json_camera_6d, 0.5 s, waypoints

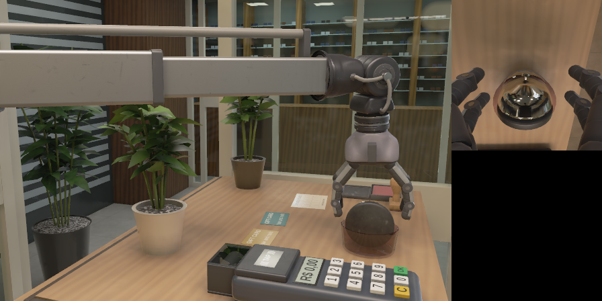R 273 107 838, 7 97 24, 96 0 -29, 103, tips 18 -59 147, 18 59 147, -18 59 147, -18 -59 147. Camera 320, -1 -98 -17
{"arm": {"position": [0.273, 0.107, 0.838], "rotation": [0.280, -0.255, 0.926, 0.957, -0.001, -0.289], "gripper": 0.103, "thumb": [0.018, -0.059, 0.147], "index": [0.018, 0.059, 0.147], "middle": [-0.018, 0.059, 0.147], "ring": [-0.018, -0.059, 0.147]}}

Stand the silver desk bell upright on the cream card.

{"arm": {"position": [0.269, 0.111, 0.824], "rotation": [0.332, -0.151, 0.931, 0.943, 0.051, -0.328], "gripper": 0.103, "thumb": [0.018, -0.060, 0.147], "index": [0.018, 0.060, 0.147], "middle": [-0.018, 0.060, 0.147], "ring": [-0.018, -0.060, 0.147]}}
